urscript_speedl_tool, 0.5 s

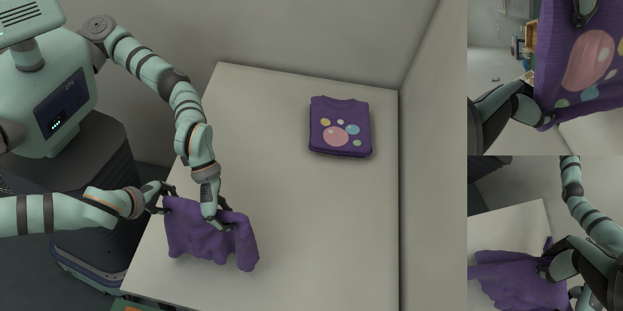R -145 794 469, 50 86 -5, 25 -9 96, 5, tips 14 33 103, 18 49 104, 3 52 104. L -6 787 434, 62 78 -7, 25 -11 96, 4, tips 13 -31 104, 18 -48 106, 4 -48 105. Base. Camera 1018, 0 79 62, 100 0 0

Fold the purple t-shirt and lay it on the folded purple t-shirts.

speedl(in_tool([0.029, 0.041, 0.049, 0.16, 0.01, -0.09]), a=5) # right
rq_move(255) # right
set_thumb([0.000, 0.000, 0.000]) # right
set_index([0.000, 0.000, 0.000]) # right
set_middle([0.000, 0.000, 0.000]) # right
speedl(in_tool([0.037, 0.040, 0.046, 0.07, 0.00, -0.06]), a=5) # left
rq_move(255) # left
set_thumb([0.000, 0.000, 0.000]) # left
set_index([0.000, 0.000, 0.000]) # left
set_middle([0.000, 0.000, 0.000]) # left
set_base([0.000, 0.000, 0.000])
